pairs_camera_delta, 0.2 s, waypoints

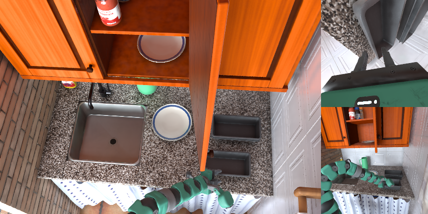R 280 334 1763, 65 -10 75, 4 -99 -16, 40. Camera 1844, -7 -43 -90

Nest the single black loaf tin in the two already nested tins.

position x=+20 y=+0 z=+20 rotation rx=+0.2 ry=+0.3 rz=+0.1
